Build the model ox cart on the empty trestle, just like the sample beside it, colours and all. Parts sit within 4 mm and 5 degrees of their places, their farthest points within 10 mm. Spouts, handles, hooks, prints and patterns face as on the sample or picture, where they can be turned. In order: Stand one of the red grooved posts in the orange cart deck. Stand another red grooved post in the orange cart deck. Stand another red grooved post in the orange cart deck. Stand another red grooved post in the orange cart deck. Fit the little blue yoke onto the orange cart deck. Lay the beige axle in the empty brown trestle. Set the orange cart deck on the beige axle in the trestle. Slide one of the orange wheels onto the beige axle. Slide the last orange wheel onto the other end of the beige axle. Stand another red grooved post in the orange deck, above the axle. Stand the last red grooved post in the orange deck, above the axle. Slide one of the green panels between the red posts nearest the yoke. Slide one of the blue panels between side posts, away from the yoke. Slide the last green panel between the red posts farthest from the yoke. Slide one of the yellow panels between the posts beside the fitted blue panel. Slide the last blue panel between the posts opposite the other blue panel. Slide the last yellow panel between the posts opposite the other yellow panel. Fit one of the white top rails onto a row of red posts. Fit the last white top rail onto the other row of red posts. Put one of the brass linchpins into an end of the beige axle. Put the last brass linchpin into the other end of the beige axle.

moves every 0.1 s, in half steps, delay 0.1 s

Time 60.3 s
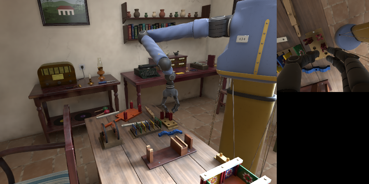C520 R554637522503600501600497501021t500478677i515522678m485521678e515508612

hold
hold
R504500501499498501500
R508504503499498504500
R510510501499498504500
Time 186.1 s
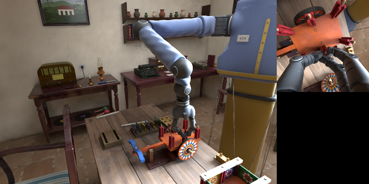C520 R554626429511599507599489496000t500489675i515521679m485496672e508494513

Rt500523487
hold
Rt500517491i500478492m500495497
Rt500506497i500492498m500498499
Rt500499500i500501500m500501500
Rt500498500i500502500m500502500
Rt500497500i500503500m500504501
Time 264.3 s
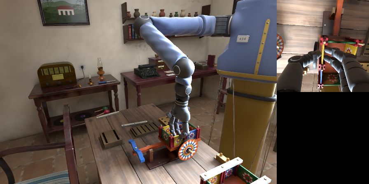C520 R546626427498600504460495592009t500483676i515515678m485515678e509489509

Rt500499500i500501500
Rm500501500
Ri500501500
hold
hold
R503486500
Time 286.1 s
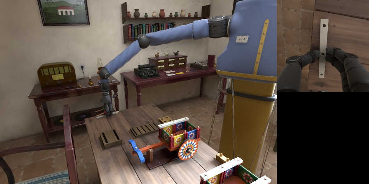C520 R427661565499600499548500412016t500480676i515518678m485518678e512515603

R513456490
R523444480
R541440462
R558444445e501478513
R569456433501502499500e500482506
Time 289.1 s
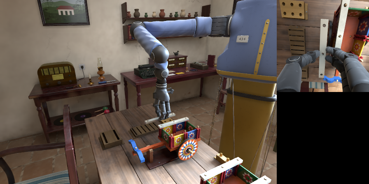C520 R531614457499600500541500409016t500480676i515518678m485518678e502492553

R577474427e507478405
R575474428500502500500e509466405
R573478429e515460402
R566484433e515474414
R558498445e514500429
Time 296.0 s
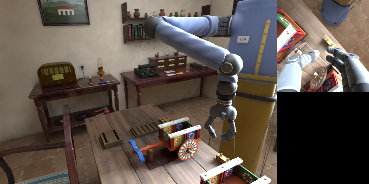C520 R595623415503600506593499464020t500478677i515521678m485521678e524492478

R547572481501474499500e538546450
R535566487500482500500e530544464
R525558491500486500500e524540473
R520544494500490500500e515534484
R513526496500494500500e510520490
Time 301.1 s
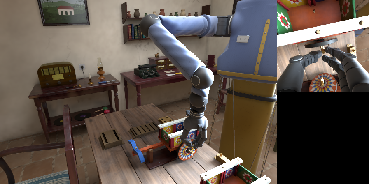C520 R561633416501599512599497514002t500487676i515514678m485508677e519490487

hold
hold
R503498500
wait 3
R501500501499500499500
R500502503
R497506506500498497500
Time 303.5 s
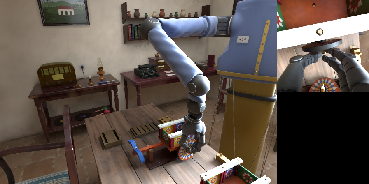C520 R561641417503599511599495515002t500487676i515514678m485508677e519494487

R503496500
hold
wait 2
Rt500502500i500497499
Rt500501500i500499500
Rt500499500i500502500m500502500
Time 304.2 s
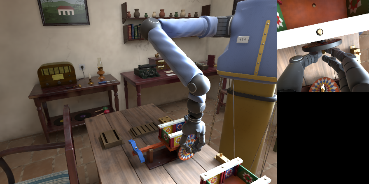C520 R561640417503599511599495515002t500486677i515514678m485508677e519494487

Rt500497499i500503500m500503500
Rt500496499i500504499m500505500
Rt500495500i500505500m500508501
Ri500502500m500508501
hold
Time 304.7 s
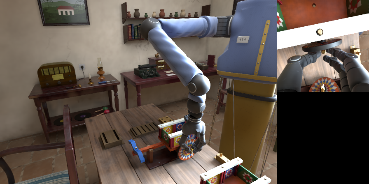C520 R561640417503599511599495515013t500481676i515520678m485514677e519494487

R503498500501502501500i500499500
R504500499503504503500t500499500
R506504497507508507500m500501500
R506506497513514510500
R506508494516518513500
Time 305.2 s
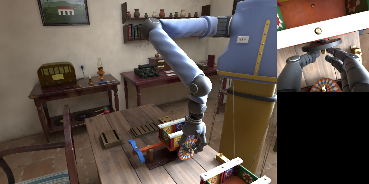C520 R561641417500599515599498510016t500480676i515519678m485518678e522495482

R507510496518518513500
R506510497517516511500
R504506496514514511500
R503504497510510507500
R503502500507506504500
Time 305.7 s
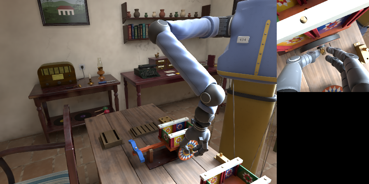C520 R561644416494595529600507495017t500480676i515519678m485519678e530499470

hold
hold
R503498500501500501500
Rt500505500i500495500m500495500
R504498499
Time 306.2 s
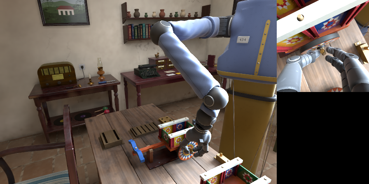C520 R561644416494595532599509494017t500480676i515519678m485519678e531500468

Rt500505500i500495500
Rt500505500i500495500m500495500
Rt500499500i500495500m500495500
Rt500499500i500500499m500495500
Ri500501500m500495500
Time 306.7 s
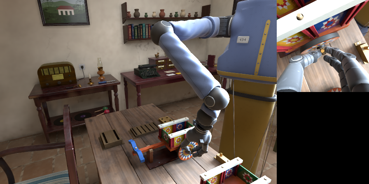C520 R561644416494595532599509494005t500485677i515513679m485512678e531500468

Rt500505498i500498499m500499499
Ri500495499m500500499
Ri500496499
Rt500501500i500498500
Rt500499501i500501500m500499501
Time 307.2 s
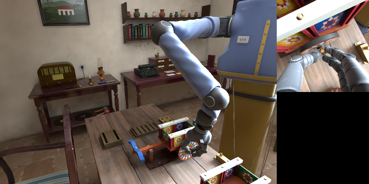C520 R561645416494595532599509494003t500485676i515513678m485509677e531500468

Rt500497501i500502500m500501501
Rt500496500i500504500m500503501
Rt500495500i500505500m500504500
Rt500497500m500508500
Rt500499500i500502500m500507500
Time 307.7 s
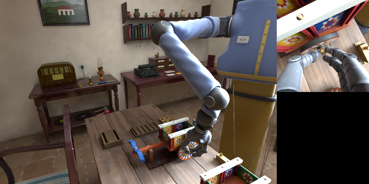C520 R561644416494595532599509494010t500481677i515517678m485511678e531500468

hold
Rm500503500
hold
hold
R503488500
R503476500
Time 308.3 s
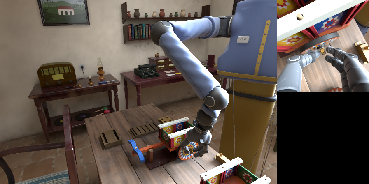C520 R561644416494595532599509494016t500480677i515519679m485518678e531500468

R503458500
R503444500e500444497
R503434500e510424490
R503436500e506434497
R503446500
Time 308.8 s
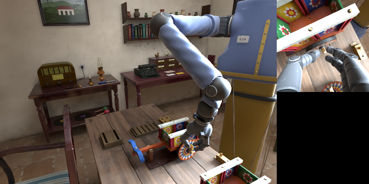C520 R561633416493595531599509494016t500480677i515519679m485519678e531488468

R501456501
R501470501
R503482500
hold
hold
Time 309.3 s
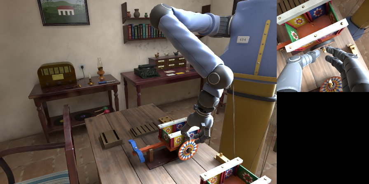C520 R561624416494595532599509494016t500480677i515519679m485519678e531480470

R503496500
hold
hold
hold
B499497503
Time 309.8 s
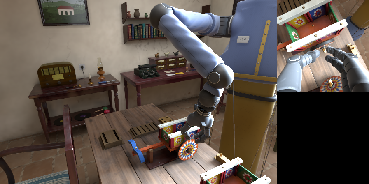C520 R561623416494595532599509494016t500480677i515519679m485519678e531480470

B498487512
B496475524
B495465533
B495459538
B495459539
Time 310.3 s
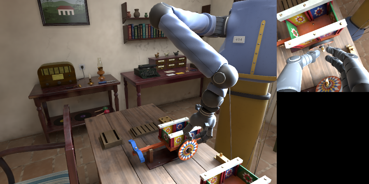C520 R563623415491595531600509503016t500480677i515519679m485519678e528480466

B495463535
B496473526
B497485514
hold
hold
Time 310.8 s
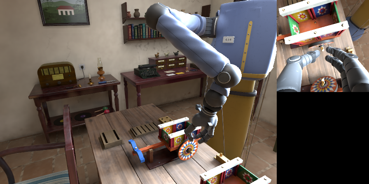C520 R565623415488595530599509511016t500480677i515519679m485519678e527480462

hold
hold
hold
hold
hold
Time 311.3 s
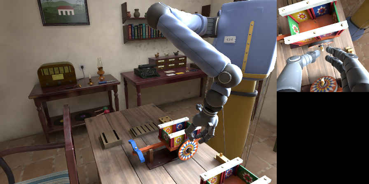C520 R564623415488595530599509511016t500480677i515519679m485519678e526480463

hold
R507498501500494500500t500499500i500501500m500501500
R508498503500488500500t500498500i500502500m500502500
R511500503497482500500
R514500503497478500500
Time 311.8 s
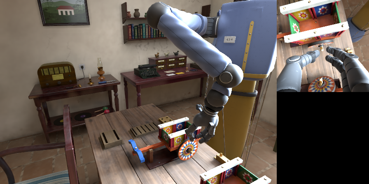C520 R565623415487595529598509516019t500478677i515520679m485520678e527480462

R517500506499472499500
R520500506499466499500
R521502507499462499500
R521502507499462499500e511488491
R520502506497462497500e510488493
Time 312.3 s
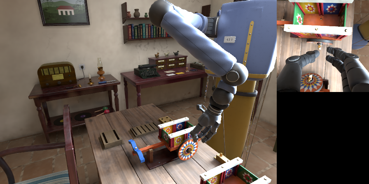C520 R570624416480595522588508548020t500478677i515521679m485520678e530476459

R521500504497462497500e508490494
R521500504497462497500e513490493
R521502507499462499500
R520502506499462499500
R520500506500462497500
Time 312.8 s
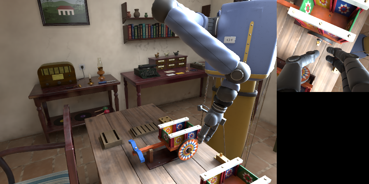C520 R574625417476596513568507573020t500478677i515521679m485520678e533473458

R520500506499464496500e493506504
R520502506499462496500e479526513
R521502507500462497500e480526511
R521504507500462497500
R521502504500462497500
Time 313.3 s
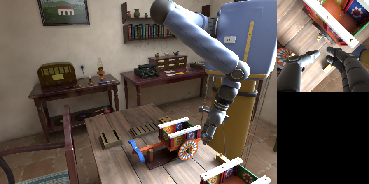C520 R579626418475597504539506592020t500478677i515521679m485520678e531475459

R521502504500462497500
R520500506500462497500e475526517
R518502507500462497500e472536520
R517504506500462497500e479520516
R520502506500462497500
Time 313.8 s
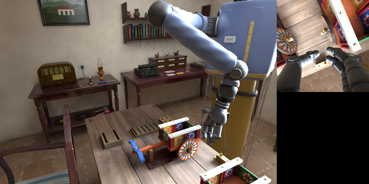C520 R584628419478597495501505600020t500478677i515521679m485520678e527479462

R523500506503462497500
R520502506503466497500
R513500504501478499500
hold
hold
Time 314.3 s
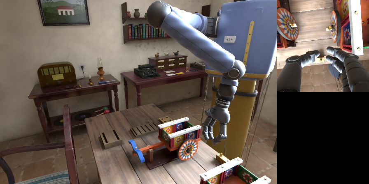C520 R587628420481598492477504597020t500478677i515521679m485520678e526478462

hold
R508500503500484500500
R516502504501468499500
R518502504501462499500
R518500504501462499500e493496507
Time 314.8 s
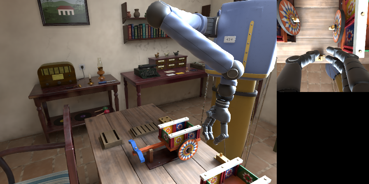C520 R589629420484598489459504591020t500478677i515521679m485520678e526478463

R520500506503462497500e493494507
R521502504503464497500e493496507
R518502504501462499500
R518502504501462499500e483522514
R518500504503462500500e469538523
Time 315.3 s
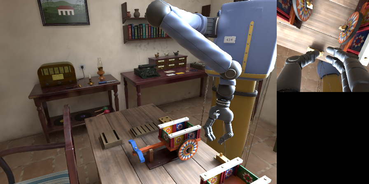C520 R594630421489598487433503574020t500478677i515521679m485520678e526477463

R520504506504462499500
R518502504503462500500
R521504504503462500500
R521506504503462500500
R521512504503464500500
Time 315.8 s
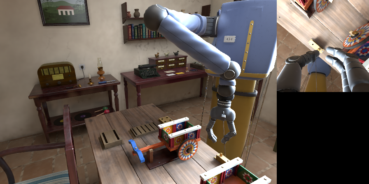C520 R599632422495599487410501543020t500478677i515521679m485520678e523482465

R518520504503466500500
R517530503503468500500
R514540503503472500500e496546501
R511544503503478500500e486568509
R508538503500484500500e484558510
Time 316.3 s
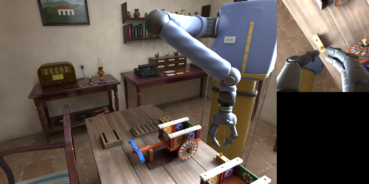C520 R602640423498599488402500518020t500478677i515521679m485520678e524487463

R507526501499490501500
R507520504500494500500
R506506500
hold
hold
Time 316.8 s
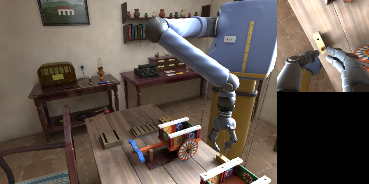C520 R603646423499599489401500511020t500478677i515521679m485520678e523496464

hold
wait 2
R506508500
R506516500
R506524500
R504524499
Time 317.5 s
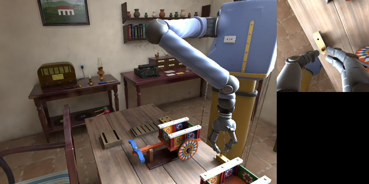C520 R603649423499599488401500511020t500478677i515521679m485520678e524499463

R503520500501500501500
R501514501
hold
hold
Rt500505500i500495500m500496500
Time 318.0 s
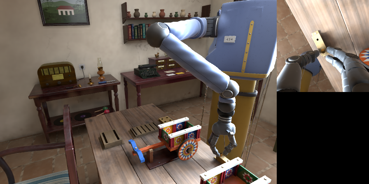C520 R603653423498599489401499511020t500478677i515521679m485520678e525501463

Rt500506500i500494500m500495500
Rt500506500i500494500m500495500
Rt500506500i500494500m500495500
Rt500506500i500494500m500495500
Rt500501499i500498499m500495500
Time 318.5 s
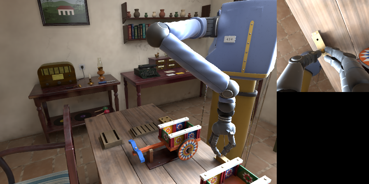C520 R603653423498599489401499511007t500485677i515514679m485514678e525501463

Rt500500499i500499499m500495500
Rm500495500
Rt500505499i500495499m500499500
Rt500507498i500494498m500499499
hold
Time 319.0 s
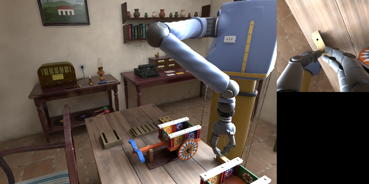C520 R603653423498599489401499511002t500486677i515514679m485509678e525501463

Ri500494498
hold
hold
R503488500
R503474500
R503450500
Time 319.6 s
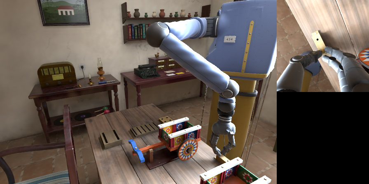C520 R603652423498599489401499511002t500487677i515514679m485508677e525501463

R504430501
R503410500
R503398500e487420516
R503394500e493414516
R501392501e489416523
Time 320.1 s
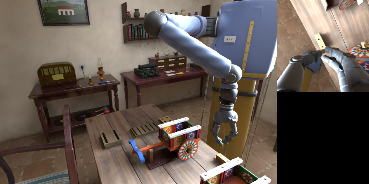C520 R603629423498599488401500511002t500487677i515514679m485508677e522481466

R492396509e485422533
R477400517501498501500e473422547
R459418533501494501500e456436567
R438438546501492501500e447448582
R425462556501492501500e434470595
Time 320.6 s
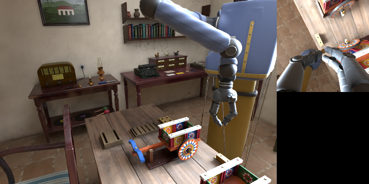C520 R596604428498599488400499508002t500487677i515514679m485508677e514461480

R421484560501492501500e434488598
R418494563501490501500e435498602
R418498563500490503500e438500608
R420498564500490503500e443504612
R417498564500490503500e445506620
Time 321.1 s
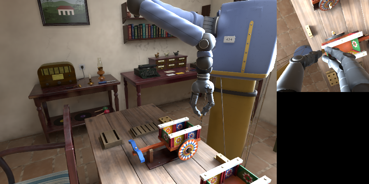C520 R576601443498599488400498500002t500487677i515514679m485508677e501460502

R418496563500490503500e450504625
R417500564500490503500e457510626
R418508563501492501500e461518625
R423520558501492501500e468528615
R432544551500492503500e474542595
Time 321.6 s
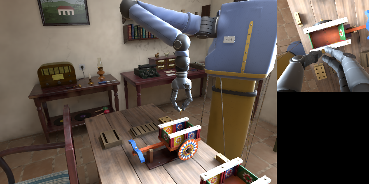C520 R554602460498599487400497491002t500487677i515514679m485508677e489462534

R449566540500494503500e479554564
R468582524500496503500e485560530
R486586511e489564506
R499578504e489580506
R504562501e487592524
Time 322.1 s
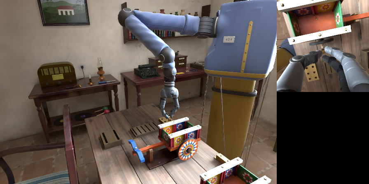C520 R541623469498599488401496486002t500487677i515514679m485508677e483479547

R503546503t500503499i500493498e490586533
R503532503e493570530
R504516501e494546523
R504506499e496528518
R504502499e497516514
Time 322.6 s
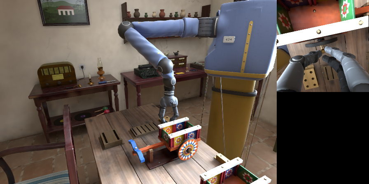C520 R540633469498599487401496487002t500487677i515514679m485508677e482493551

hold
hold
hold
hold
R503498500
